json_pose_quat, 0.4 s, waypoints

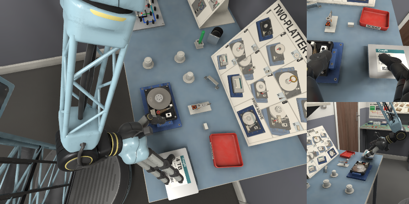R 498 195 93, 74 23 -63, 31 -95 2, 102, tips 0 -68 176, 30 121 160, 0 57 178, -30 120 161. Camera 472 103 658, -4 37 -93, 99 10 -1
{"arm": {"position": [0.498, 0.195, 0.093], "rotation": [0.058, -0.891, -0.147, -0.425], "gripper": 0.102, "thumb": [0.000, -0.068, 0.176], "index": [0.030, 0.121, 0.160], "middle": [0.000, 0.057, 0.178], "ring": [-0.030, 0.120, 0.161]}}

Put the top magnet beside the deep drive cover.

{"arm": {"position": [0.474, 0.247, 0.091], "rotation": [0.059, -0.904, -0.147, -0.398], "gripper": 0.071, "thumb": [0.000, -0.054, 0.176], "index": [0.030, 0.125, 0.157], "middle": [0.000, 0.038, 0.165], "ring": [-0.030, 0.124, 0.158]}}
